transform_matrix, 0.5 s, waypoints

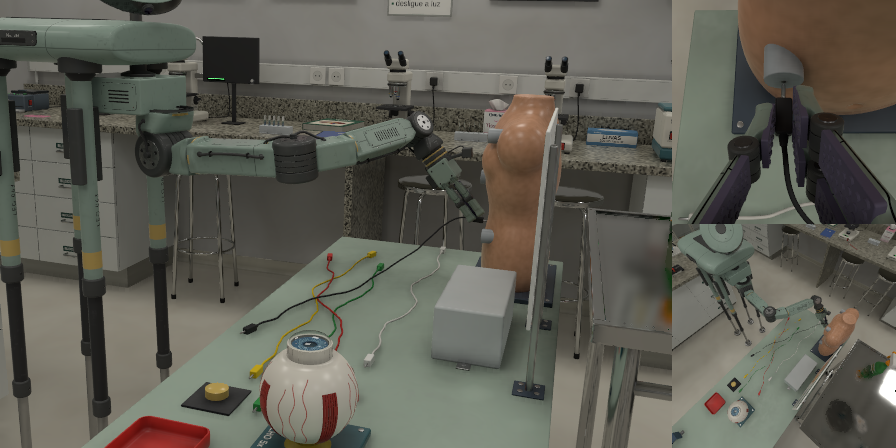R 929 243 894, 64 0 -77, 0 -100 0, 12. Base. Camera 1152 -1490 1294, -31 92 -25, 95 32 3
matrix: 0.767 0.000 0.641 0.929 -0.001 -1.000 0.001 0.243 0.641 -0.002 -0.767 0.894; gripper: 0.012
base: 0.000 0.000 0.000

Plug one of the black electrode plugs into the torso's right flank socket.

matrix: 0.767 0.000 0.642 0.935 -0.001 -1.000 0.001 0.243 0.642 -0.001 -0.767 0.894; gripper: 0.000
